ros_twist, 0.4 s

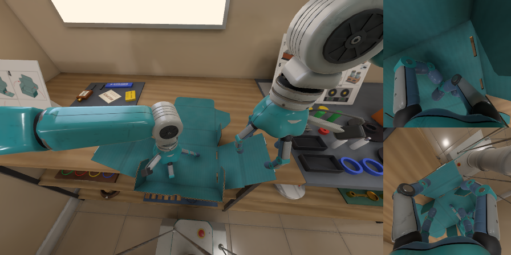R 320 -138 972, -5 -1 -100, -20 98 0, 77, tips 0 -48 123, 42 0 124, 0 42 123, -42 0 124. L 344 99 797, -3 10 -100, -34 93 10, 68, tips 0 -23 85, 19 0 91, 0 -105 99, -19 0 91. Base. Head 4 49. Camera 152 6 1222, 65 4 -76, 7 -100 0

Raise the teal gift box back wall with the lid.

right_twist: {linear: {x: 0.118, y: 0.059, z: 0.003}, angular: {x: 0.08, y: 0.05, z: 0.71}}
right_gripper: {position: 0.050}
right_thumb: {thumb_x: 0.000, thumb_y: 0.033, thumb_z: 0.000}
right_index: {index_x: -0.018, index_y: 0.000, index_z: 0.000}
right_middle: {middle_x: 0.000, middle_y: -0.020, middle_z: 0.000}
right_ring: {ring_x: 0.018, ring_y: 0.000, ring_z: 0.000}
left_twist: {linear: {x: 0.000, y: 0.000, z: 0.000}, angular: {x: 0.00, y: 0.00, z: 0.00}}
left_gripper: {position: 0.053}
left_thumb: {thumb_x: 0.000, thumb_y: 0.000, thumb_z: 0.000}
left_index: {index_x: 0.000, index_y: 0.000, index_z: 0.000}
left_middle: {middle_x: 0.000, middle_y: 0.000, middle_z: 0.000}
left_ring: {ring_x: 0.000, ring_y: 0.000, ring_z: 0.000}
cmd_vel: {linear: {x: 0.000, y: 0.000}, angular: {z: 0.000}}
head: {pan: 0.00, tilt: 0.00}
